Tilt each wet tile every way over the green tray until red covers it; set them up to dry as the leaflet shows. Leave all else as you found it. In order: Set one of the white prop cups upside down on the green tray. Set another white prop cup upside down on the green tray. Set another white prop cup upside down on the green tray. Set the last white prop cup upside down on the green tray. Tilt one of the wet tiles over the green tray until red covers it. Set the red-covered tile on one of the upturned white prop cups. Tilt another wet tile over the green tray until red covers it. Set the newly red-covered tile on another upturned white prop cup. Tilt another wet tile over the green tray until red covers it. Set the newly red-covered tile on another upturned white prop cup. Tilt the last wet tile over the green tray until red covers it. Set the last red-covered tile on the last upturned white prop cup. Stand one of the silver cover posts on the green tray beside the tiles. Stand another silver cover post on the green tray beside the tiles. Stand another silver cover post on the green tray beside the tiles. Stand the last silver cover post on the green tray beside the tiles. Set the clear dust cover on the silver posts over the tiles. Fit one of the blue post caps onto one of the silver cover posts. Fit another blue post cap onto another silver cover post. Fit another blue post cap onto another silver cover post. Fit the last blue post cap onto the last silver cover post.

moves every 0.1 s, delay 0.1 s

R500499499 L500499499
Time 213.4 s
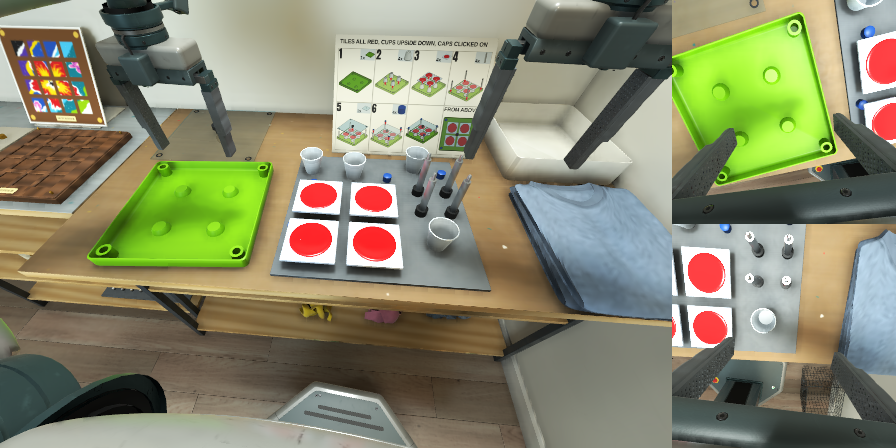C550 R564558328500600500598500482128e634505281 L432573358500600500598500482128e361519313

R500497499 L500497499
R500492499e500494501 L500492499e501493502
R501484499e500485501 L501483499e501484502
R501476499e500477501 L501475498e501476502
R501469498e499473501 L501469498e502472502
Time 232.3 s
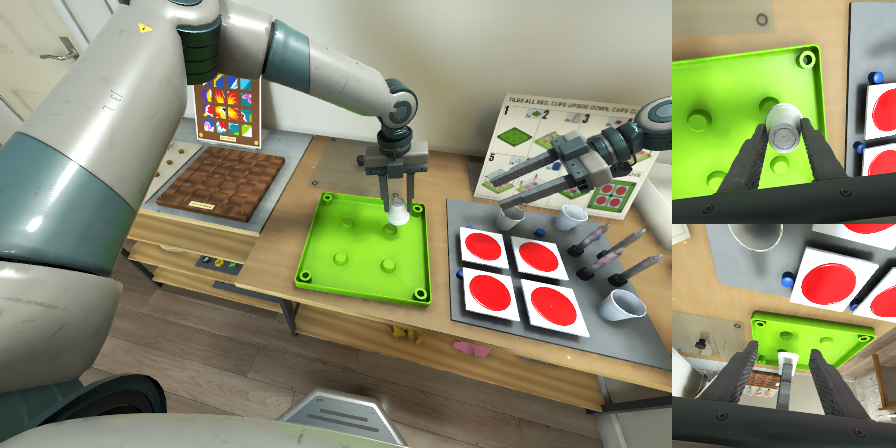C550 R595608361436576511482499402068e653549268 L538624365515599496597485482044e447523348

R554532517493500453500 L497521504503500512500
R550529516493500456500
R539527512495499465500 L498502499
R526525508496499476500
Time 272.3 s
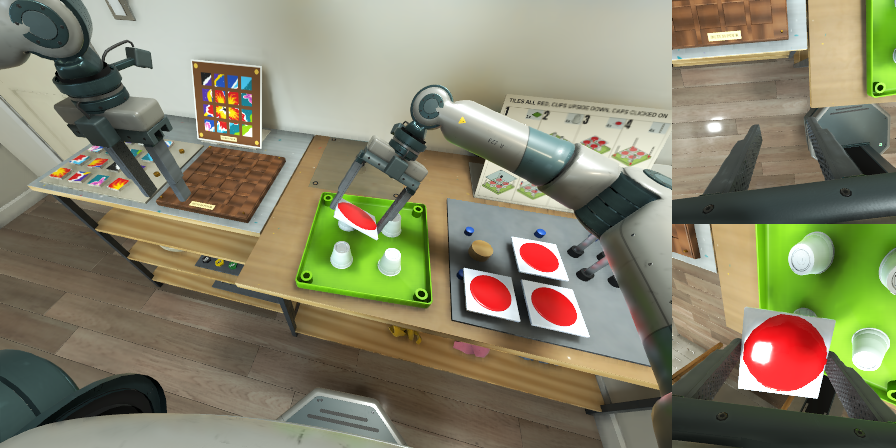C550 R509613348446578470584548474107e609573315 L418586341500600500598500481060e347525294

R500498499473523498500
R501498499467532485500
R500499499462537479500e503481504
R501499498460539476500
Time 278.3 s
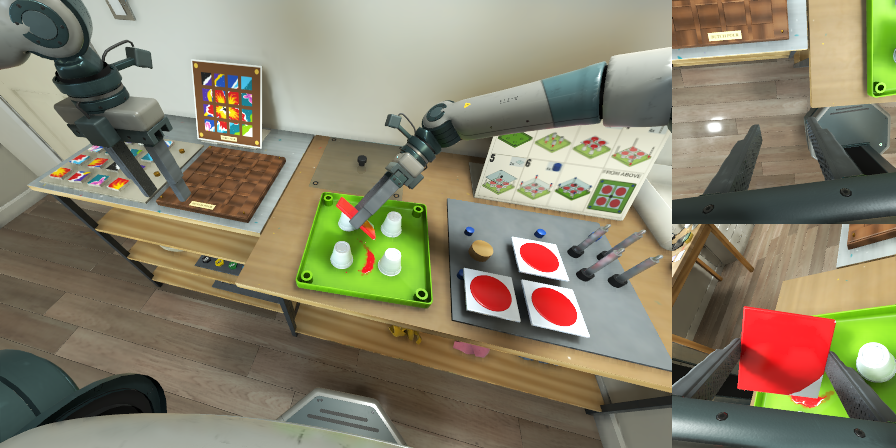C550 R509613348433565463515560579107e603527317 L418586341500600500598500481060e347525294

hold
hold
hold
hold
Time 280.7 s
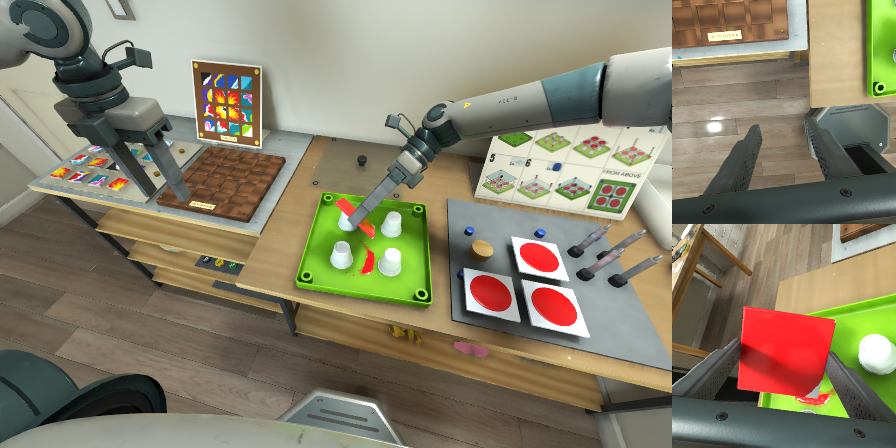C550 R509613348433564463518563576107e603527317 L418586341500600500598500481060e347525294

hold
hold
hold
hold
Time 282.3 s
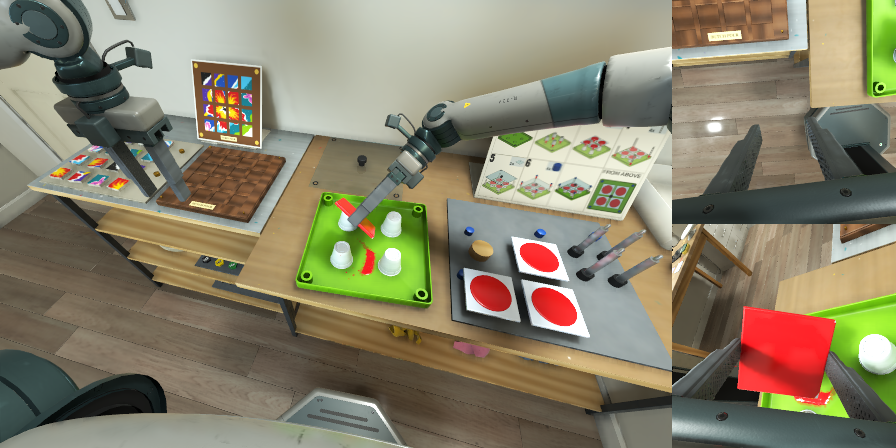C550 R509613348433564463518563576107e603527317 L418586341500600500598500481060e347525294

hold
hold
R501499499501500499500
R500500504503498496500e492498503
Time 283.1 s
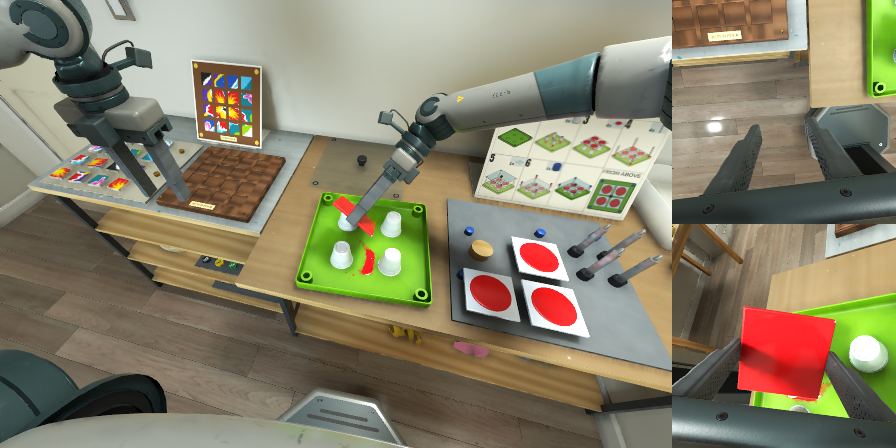C550 R508614351441573465521556581107e598524318 L418586341500600500598500481060e347525294

R498519540526488467500e421466509
R500521539526489467500e417471506
R501520535523490470500
R502516527519492477500e437488501
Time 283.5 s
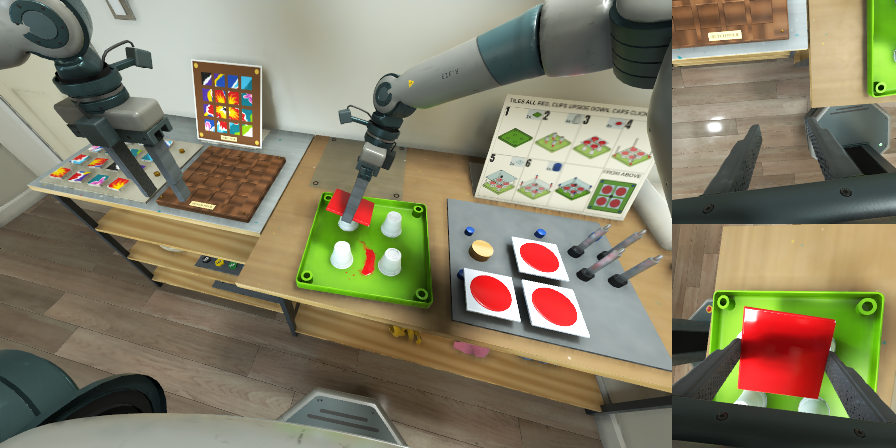C550 R508620364476595483524523594107e574512322 L418586341500600500598500481060e348525294

R502511520514494484500e458498501
R502505511508496491500e478502501
R501502505504498496500e490505502
hold
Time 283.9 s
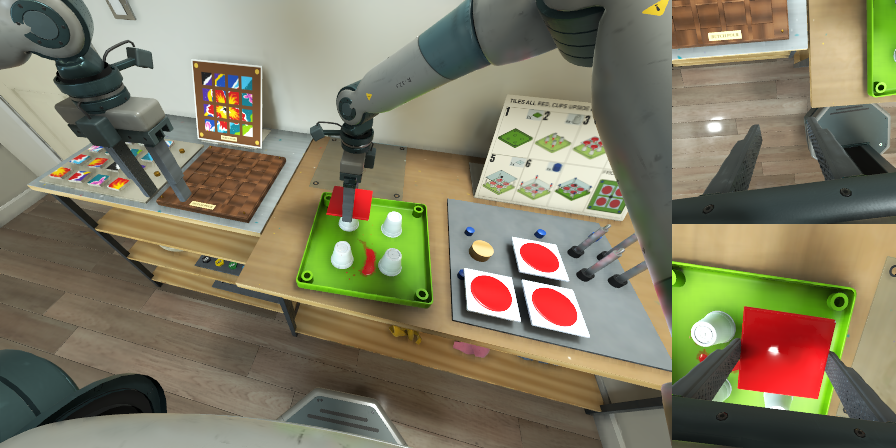C550 R508625372499600499519501598107e558509322 L419586341500600500598500481060e348524295

hold
hold
hold
hold
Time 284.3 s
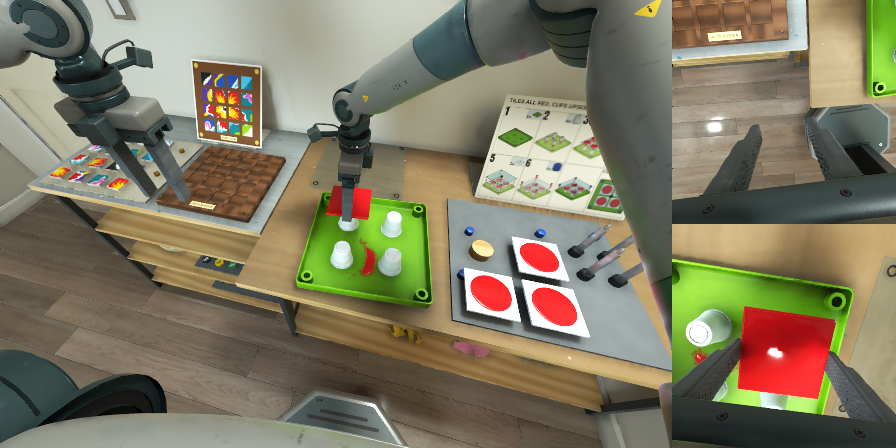C550 R508625373500600500518500598107e557509322 L419586341500600500598500481060e348524294

hold
R501506498500501500500
R500513498e500514506
R500517498e502519508
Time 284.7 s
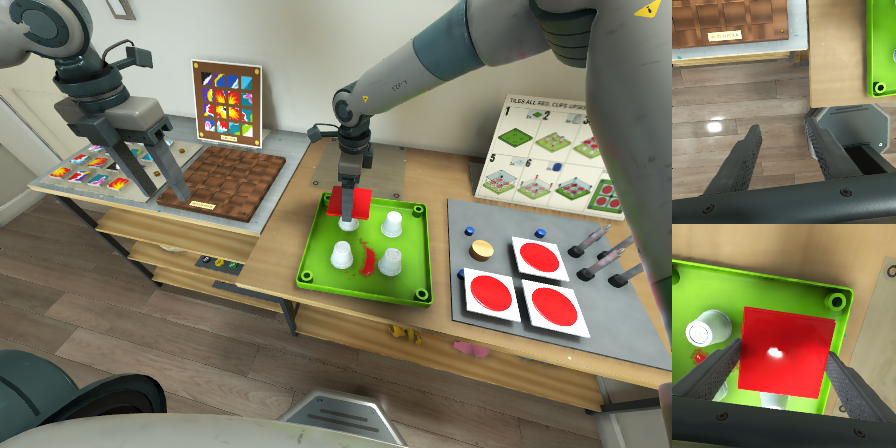C550 R508626373500600500518500598107e557509322 L419586341500600500598500481060e348524294

R500516499e504520508
R501513499e503516506
R501509499e501513505
R501505499
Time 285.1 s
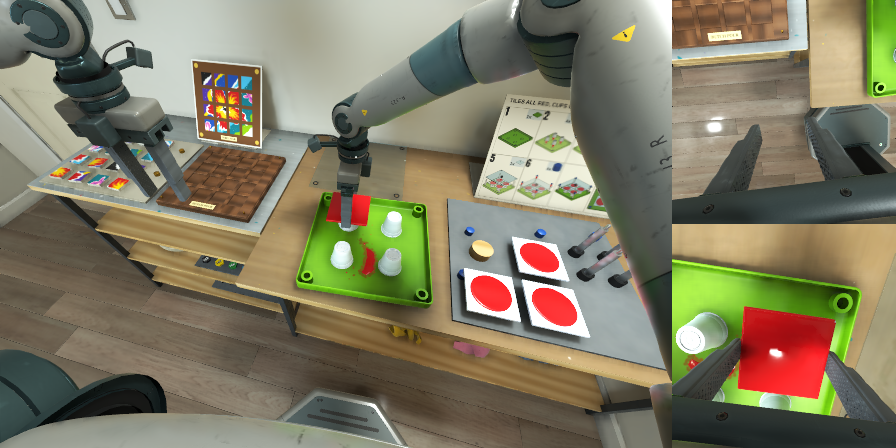C550 R508632373500600500519500598107e558515324 L419586341500600500598500481060e348524294

hold
hold
hold
R501499499500500500510
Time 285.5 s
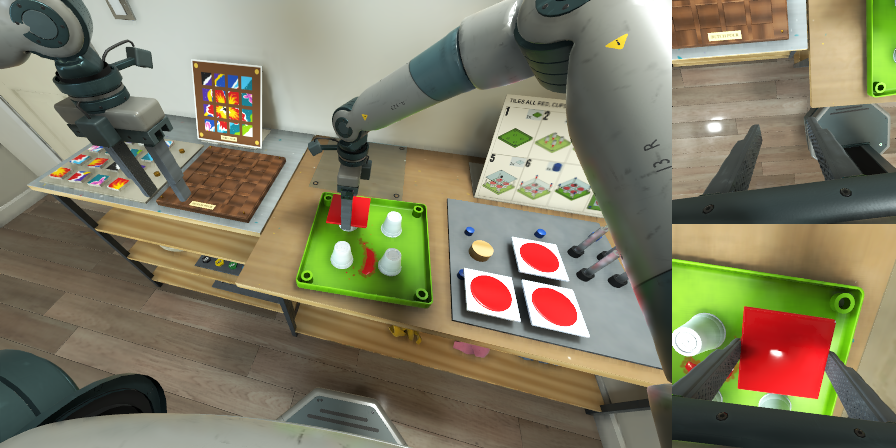C550 R508633373500600500519500598107e558516325 L419586341500600500598500481060e348524294

R501499499500500500505
hold
hold
R500495498
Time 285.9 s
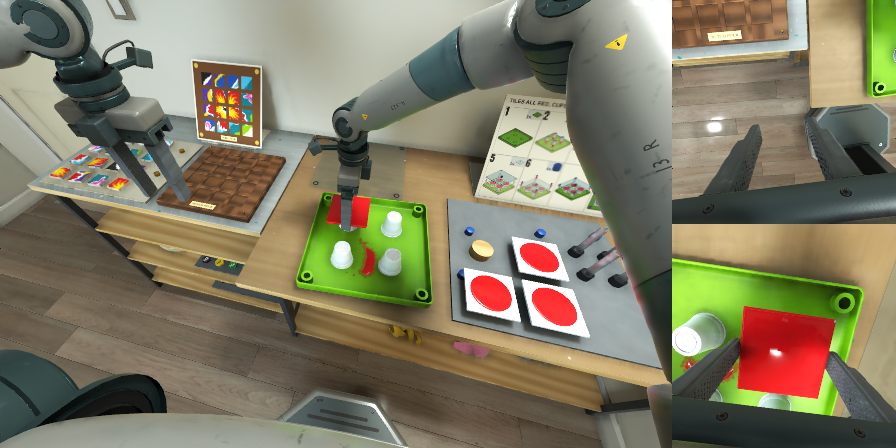C550 R508633373500600500519500598112e558516325 L419586341500600500598500481060e348524294

R500489498
R502480497500499500500
R506473495500497500500
R518473486500491500500
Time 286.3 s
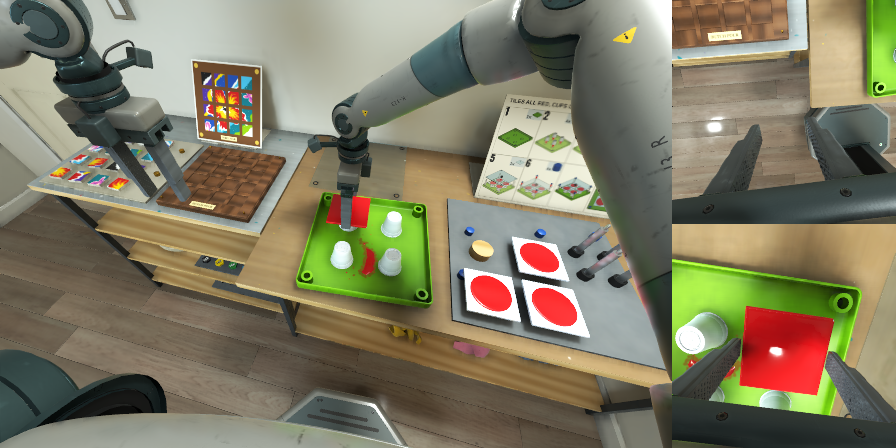C550 R508631373500600500519500598112e559514324 L419586341500600500598500481060e348524294

R535480474500482500500
R550490462500473500500e558486487
R559497456500468500500e575498486
R562500453499466500504e589515485
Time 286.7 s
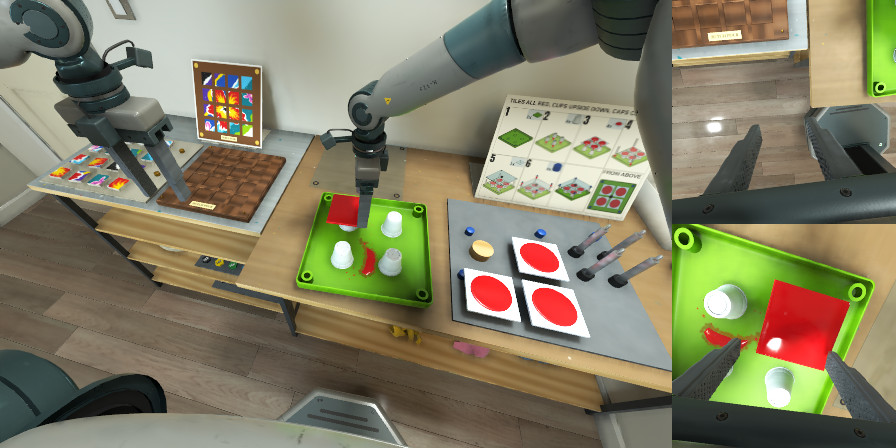C550 R518624365500600500501500600112e571506320 L419586341500600500598500481060e348524295

R563501453499466500500e590521481
R563501453499466500500e589526475
R563501453500466500500e580520468
R562501452500466500500e573519463
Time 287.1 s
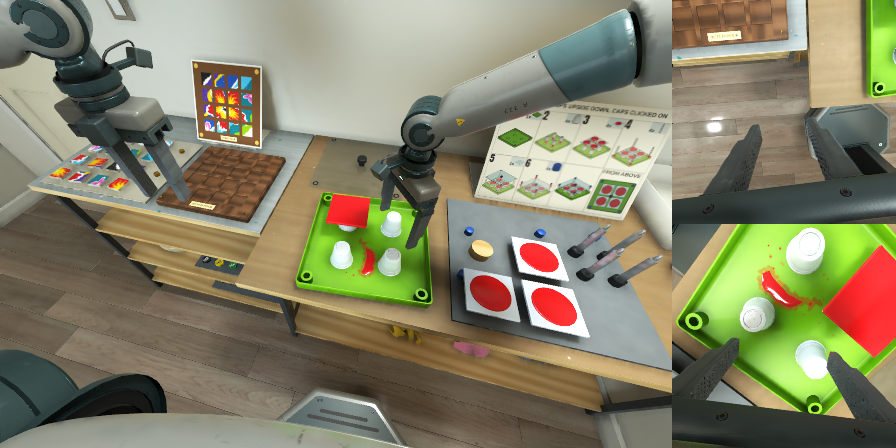C550 R538624349500600500461500592116e601511312 L418586341500600500598500481060e347524294

R562501452500466500500e572522457
R562501452499466499500e569522452
R563502452499466499500e568529446
R562502453499466499500e563528441
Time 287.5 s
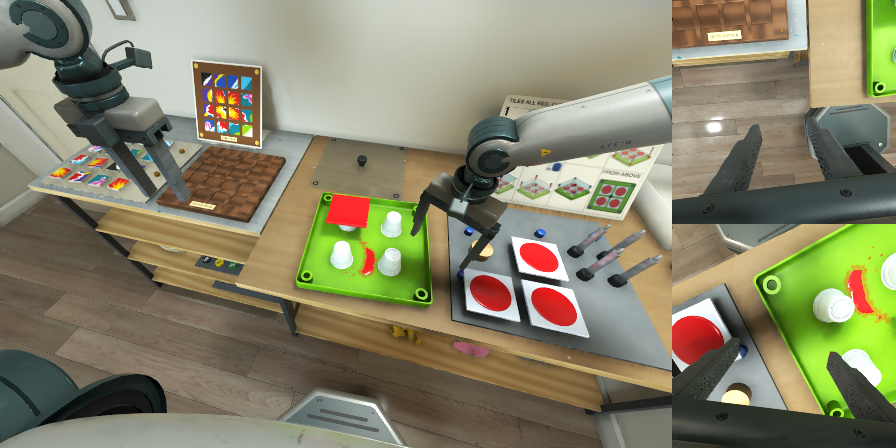C550 R560624333500600501427499568116e627518297 L418586341500600500598500481060e347525295

R559503455499467500500e559531436
R550506462499473500500e547532443
R536512471499481499500
R521512483500488499500
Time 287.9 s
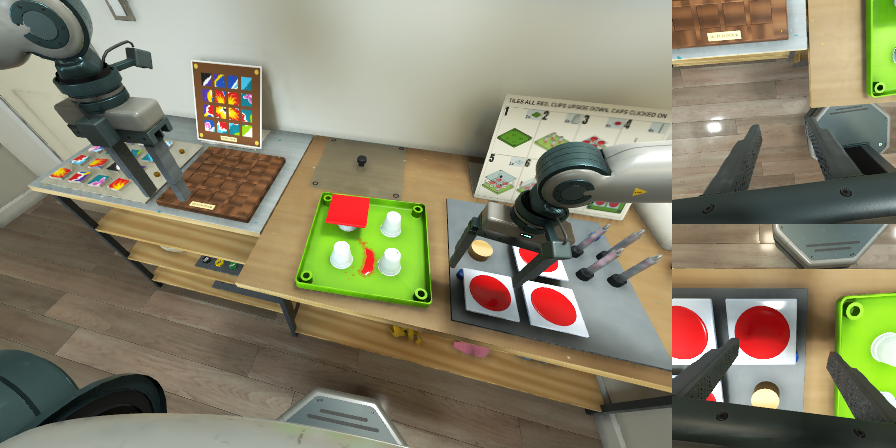C550 R579626318499600500407499536116e647528276 L418586341500600500598500481060e347525295

R509508492
hold
hold
hold
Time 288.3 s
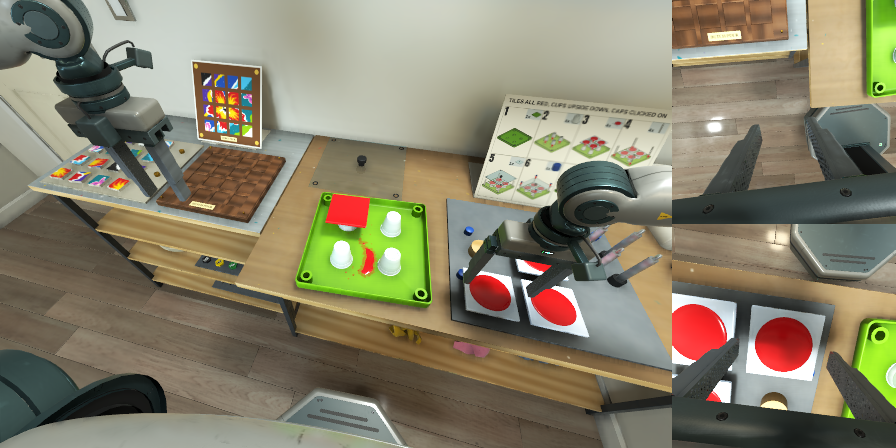C550 R585629314500600500403500525116e651533270 L418586341500600500598500481060e347525295

hold
hold
hold
R500499500
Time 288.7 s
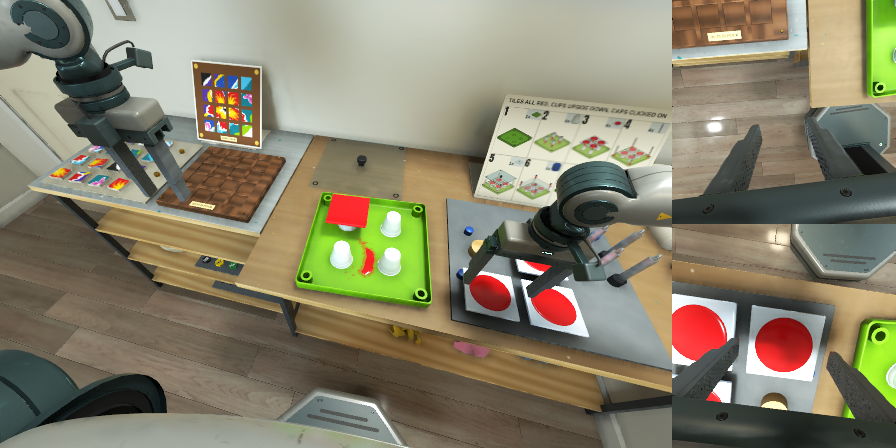C550 R585629314500600500403500525116e651533270 L418586341500600500598500481060e347525295

hold
hold
hold
R500508500
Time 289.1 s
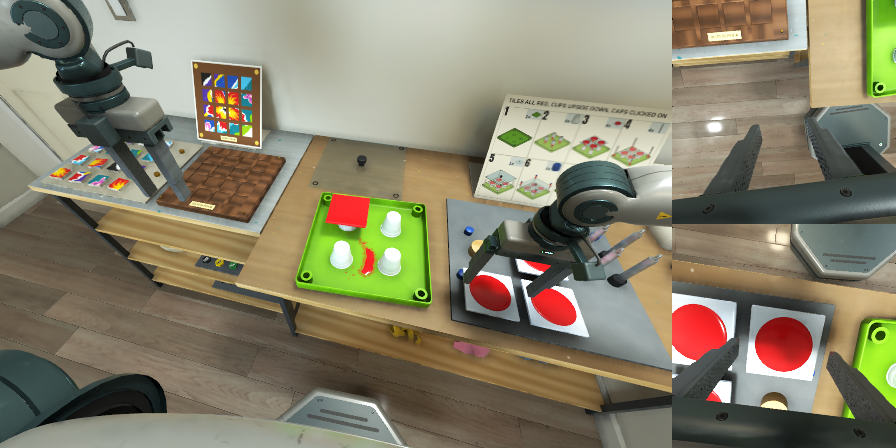C550 R585629314500600500403500526116e651533270 L418586341500600500598500481060e347525295

R500517500
R500524500
R501526500
R500522500e502520504
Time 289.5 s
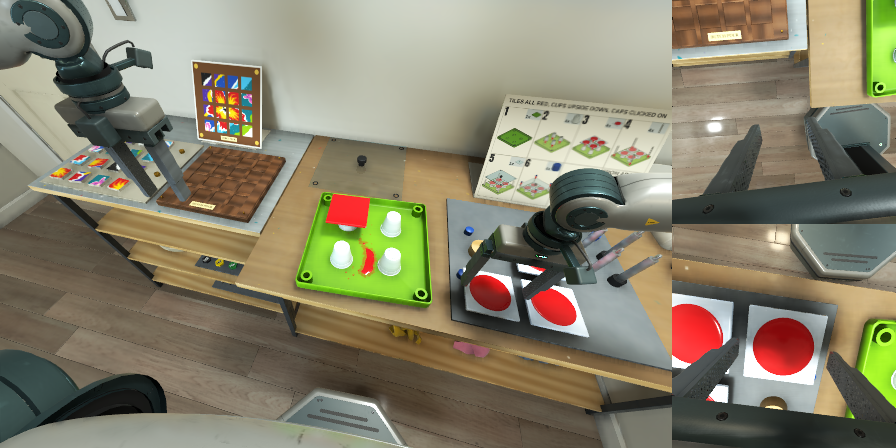C550 R585634314500600500403500526116e651535271 L418586341500600500598500481060e347525295

R500517499e502520502
hold
R500504499
hold
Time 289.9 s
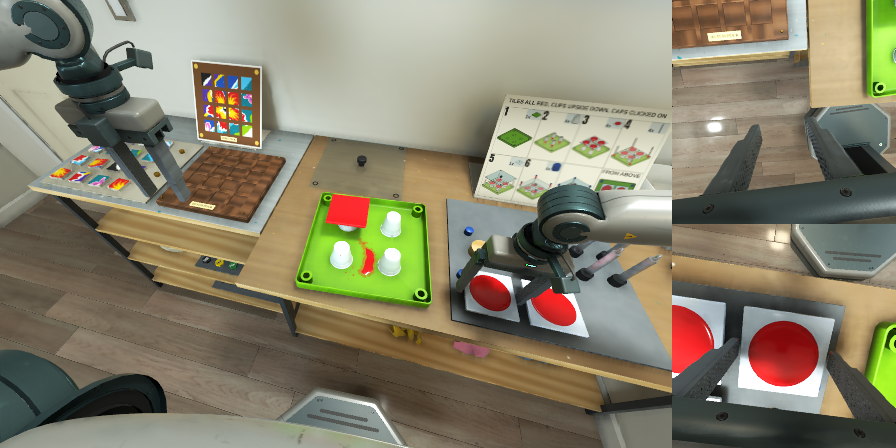C550 R585640314500600500403500526116e651541272 L418586341500600500598500481060e347525295

hold
hold
R500499499500500500483
hold
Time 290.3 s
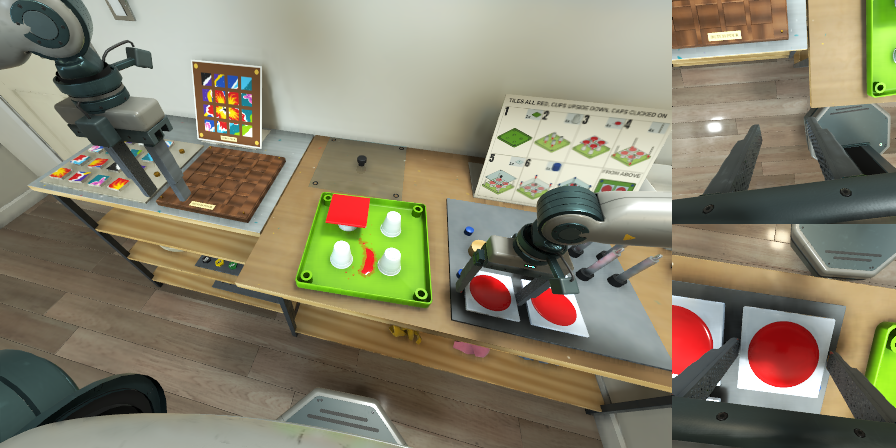C550 R585641314500600500403500526116e652542272 L418586341500600500598500481060e347525295

hold
hold
R500494499
R500486499500500500490
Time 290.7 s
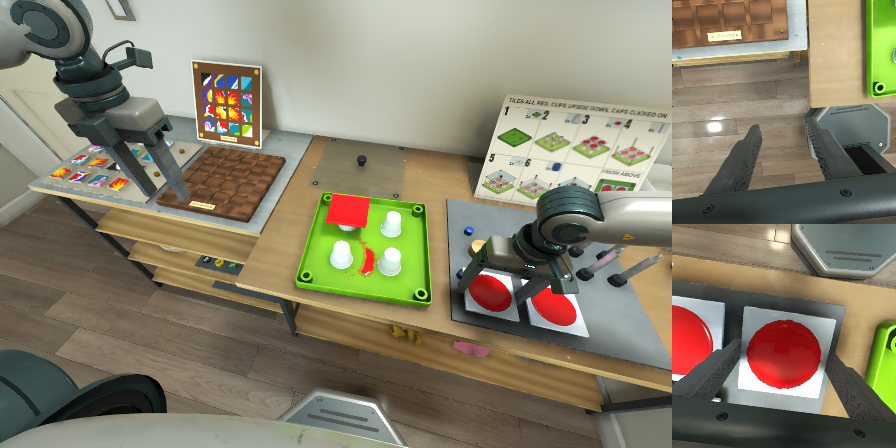C550 R585641314500600500403500526107e651542272 L418586341500600500598500481060e347525295

R494475502500503500500
R483467506500508500500
R466465513500516500500e478478531
R448468520500524500500e465477549
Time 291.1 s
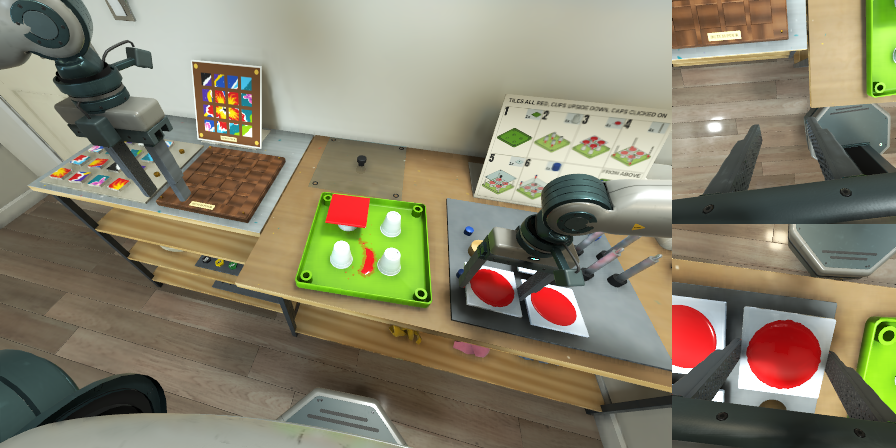C550 R582634315500600500404500529107e651538273 L418586341500600500598500481060e347525295

R435473525500529500500e453477560
R429476526500532500500e446479562
R428477527500533501500e440480558
R428477526500534501500e439481552
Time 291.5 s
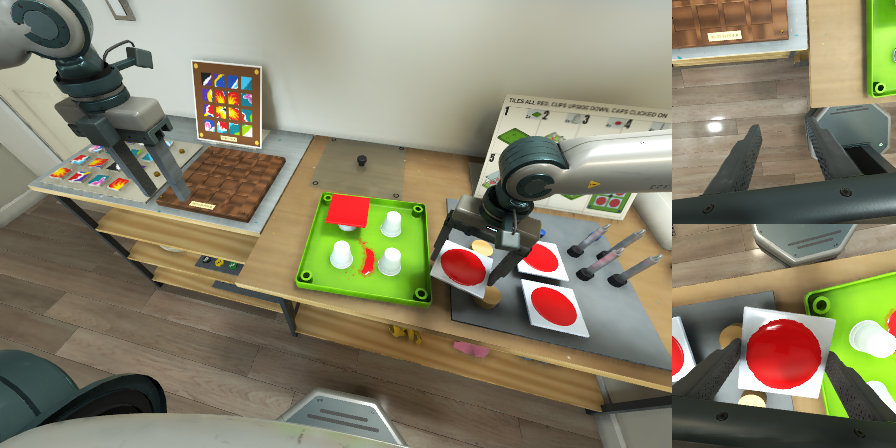C550 R563624323501600500418501557107e637530292 L418586341500600500598500481060e347524295

R428478526500534501500e437483547
R428478526501533501500e435484542
R430478526501533501500e435485536
R432479526501532501500e435487531
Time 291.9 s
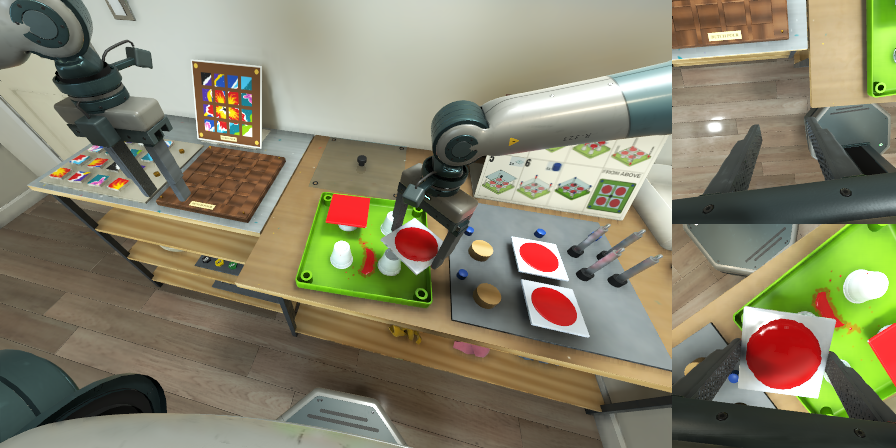C550 R538617333500600499448501585107e615523309 L418586341500600500598500481060e347524295

R442486522500527501500e444491524
R457496516500520501500
R475503509501512500500
R489504503501506500500
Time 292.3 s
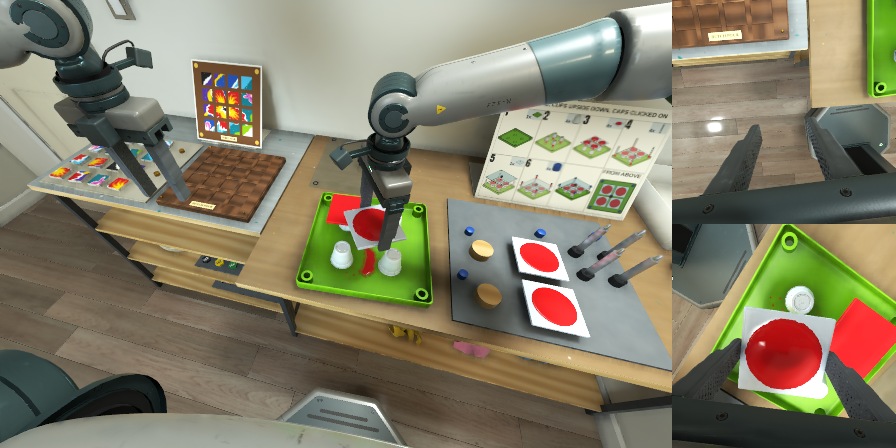C550 R518612342500600499478501598107e596519318 L418586341500600500598500481060e348524294

hold
hold
hold
hold
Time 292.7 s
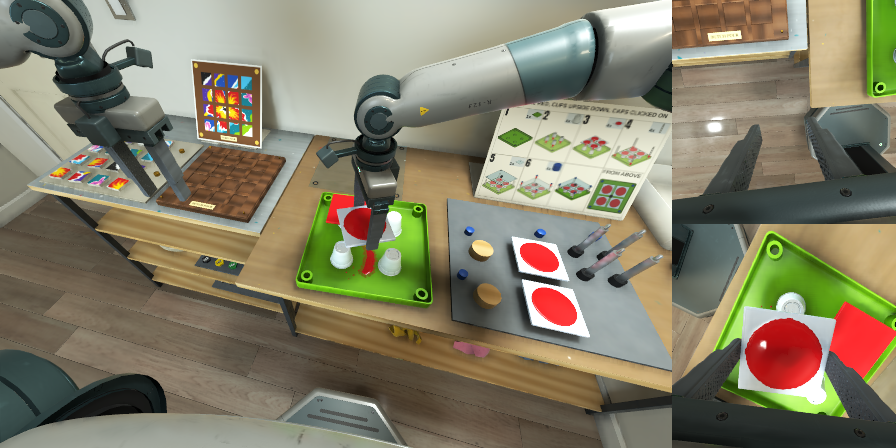C550 R514613343500600500484500599107e592520320 L418586341500600500598500481060e347524295

hold
R501499499
R502499499
hold
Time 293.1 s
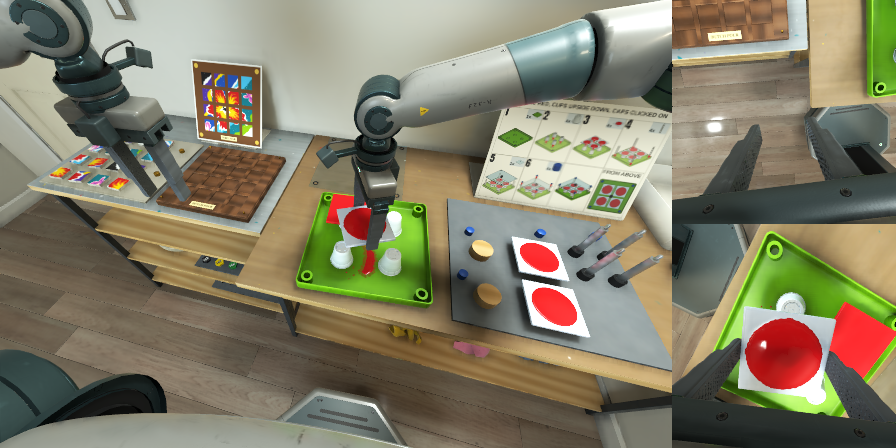C550 R514613343500600500484500599107e592520320 L418586341500600500598500481060e347524294

hold
hold
R500499498491507506500
R499499498482514513500
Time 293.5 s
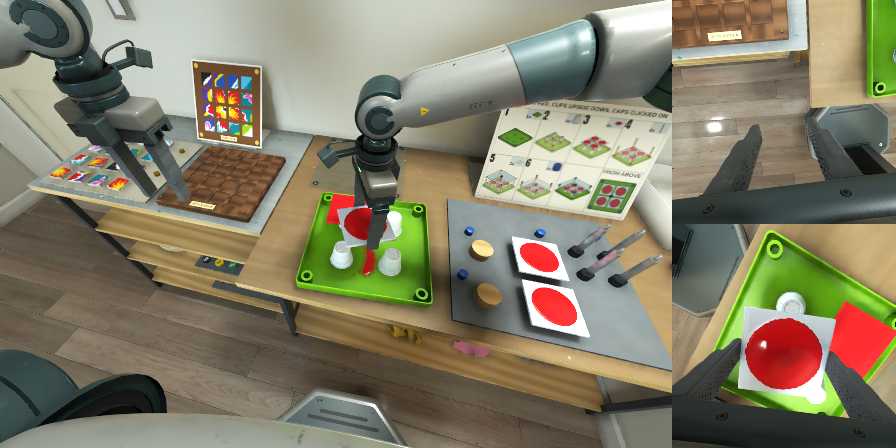C550 R515613343500600500484500599107e592520320 L418586341500600500598500481060e347524295

R499499497474520520500
R499499497472522524500
R498498497472523527500
R497497498473523529500
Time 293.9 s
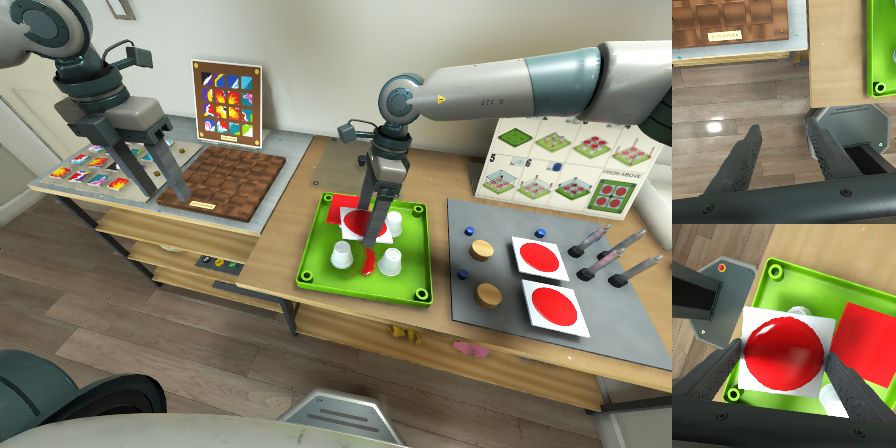C550 R514613342478595477501524597107e602532319 L419586341500600500598500481060e348524294

R497496498476522530500
R498496499482518529500
R500497499497502525500
R500498499515484522500
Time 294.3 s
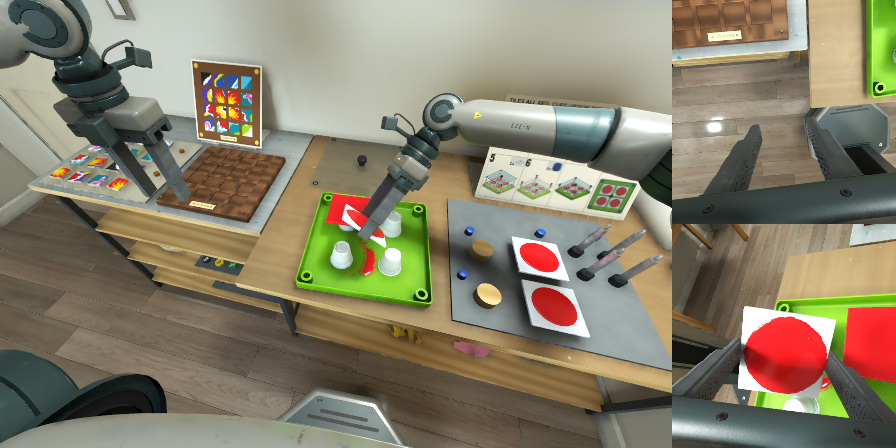C550 R513613342441571463511553584107e617552312 L418586341500600500598500481060e347525294

R500498499530471522500
R500499499538464523500
R500499499541461524500
R501499499542460524500
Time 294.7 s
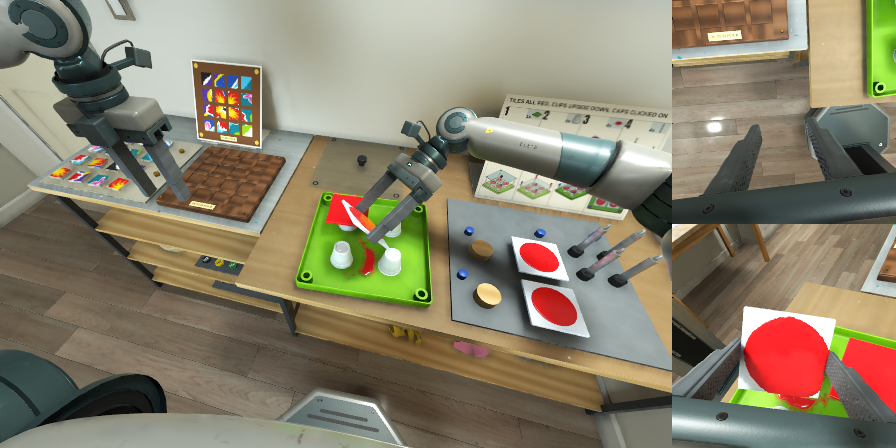C550 R513612342433564463475528593107e621563309 L418586341500600500598500481060e347525294

R501499499542460524500
R501499498542460524500
R500499498543460524500
R500499499542460524500
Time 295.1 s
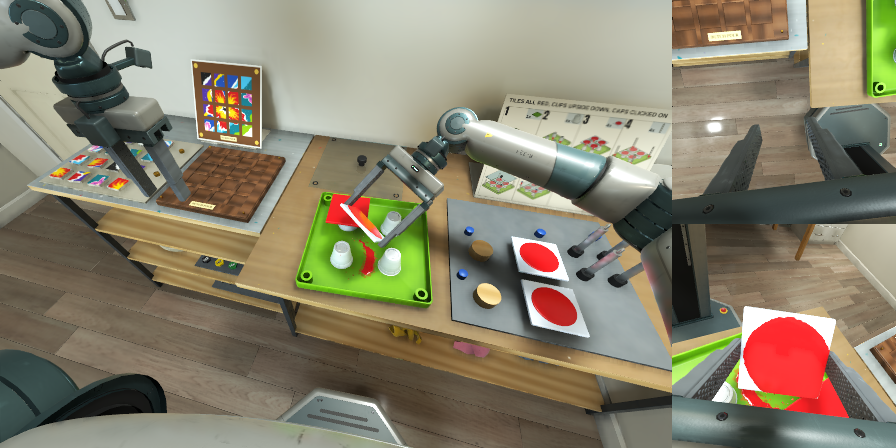C550 R513612342433564463434471569107e620571308 L418586341500600500598500481060e347525294

R501499499540462523500
R501499499535467520500
R501499499523478514500
R500499498512489507500
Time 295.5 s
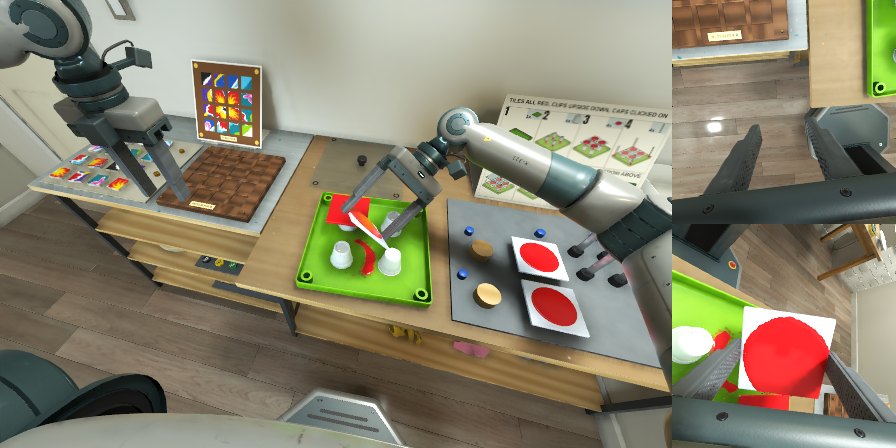C550 R513612342433564463428432512107e618579308 L418586341500600500598500481060e347525294

hold
hold
R501499499
hold
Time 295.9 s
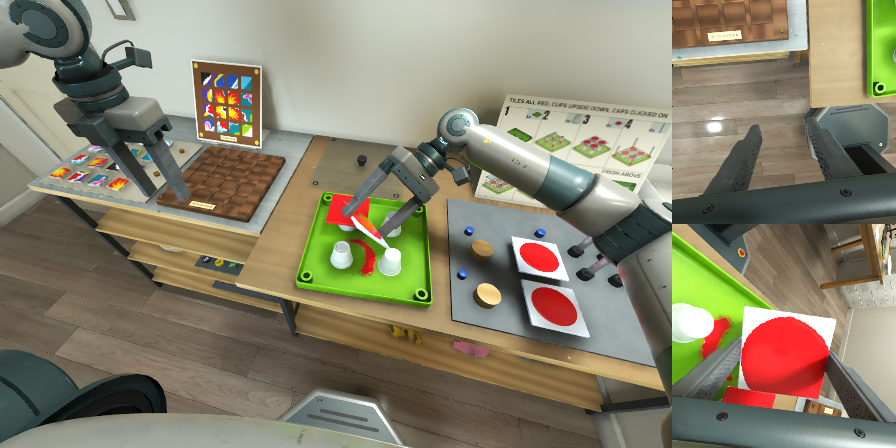C550 R512612342433564463432427498107e618580307 L418586341500600500598500481060e347525294

hold
R501498499502498501500
R501498499512488507500
R501498499525476514500
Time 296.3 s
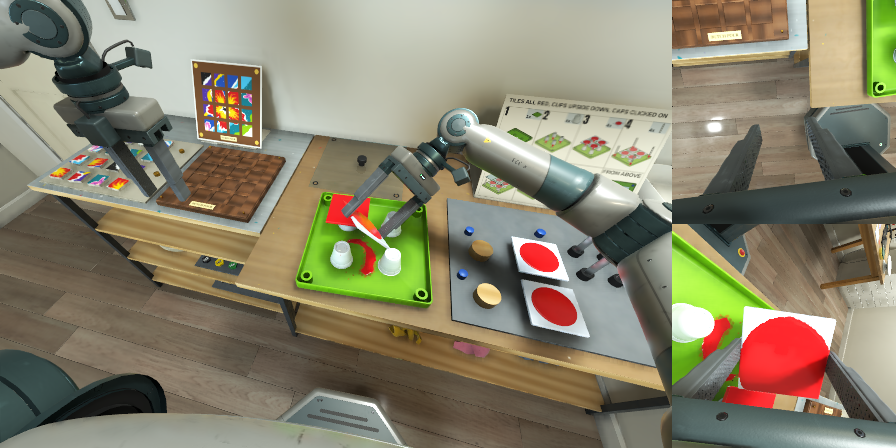C550 R512612342433564463432427497107e618580307 L418586341500600500598500481060e347525294

R500499499536465521500
R501499499542460524500
R501499498545457526500
R501499498545457526500
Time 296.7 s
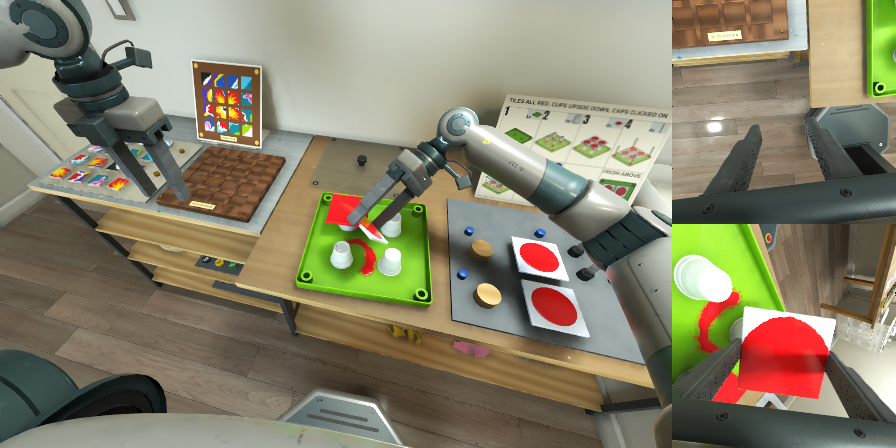C550 R512612342433564463457425449107e616585307 L418586341500600500598500481060e347525294

R500499498543459525500
R500499499538463522500
R501499499526475515500
hold
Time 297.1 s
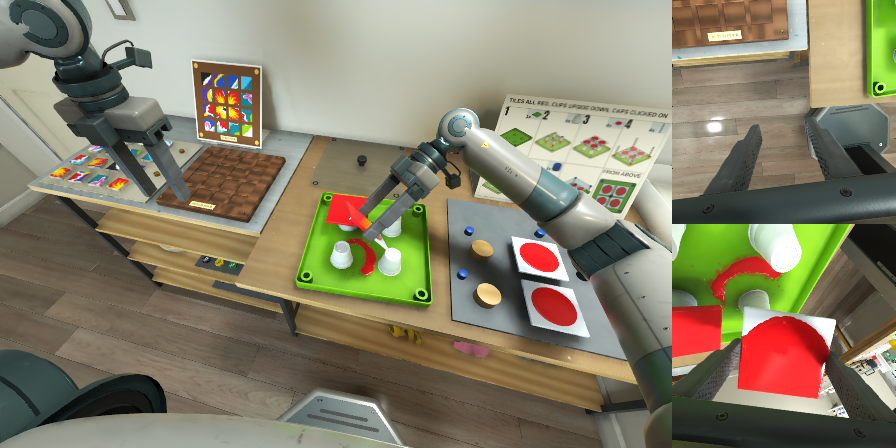C550 R512612342433564463511459409107e613591306 L418586341500600500598500481060e347525294

hold
hold
hold
hold
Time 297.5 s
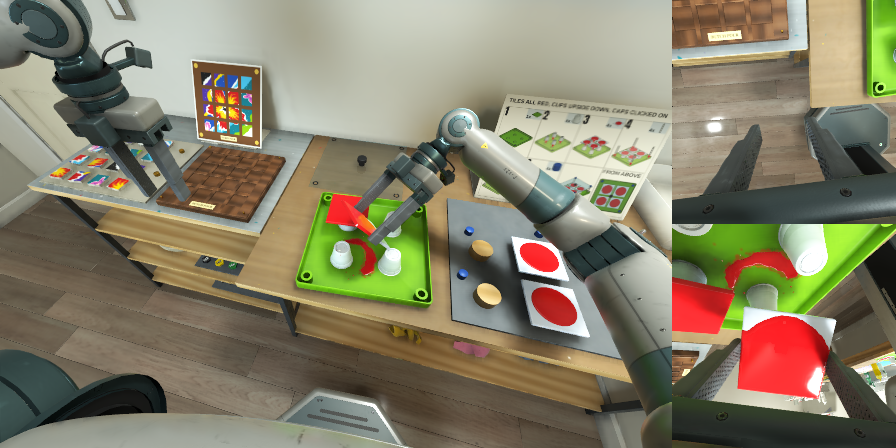C550 R513612342433564463524471407107e613592306 L418586341500600500598500481060e347525294

hold
hold
hold
hold
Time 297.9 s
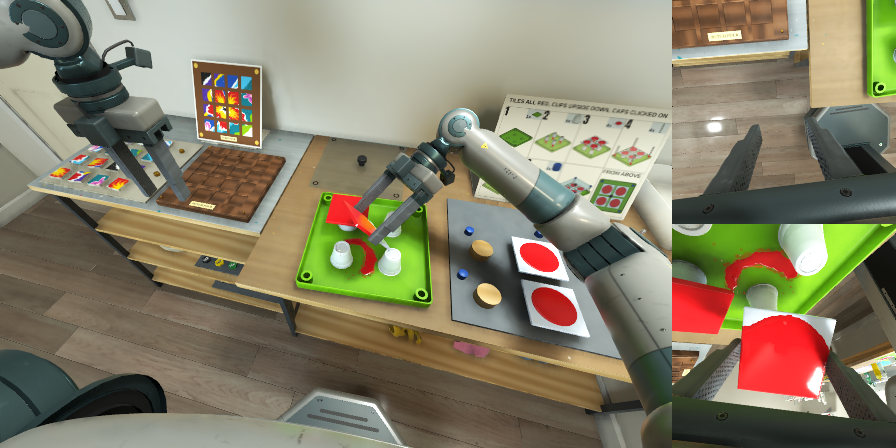C550 R513612342433564463523471407107e613592306 L418586341500600500598500481060e347525294

R501498499501499500500
hold
hold
R500499499
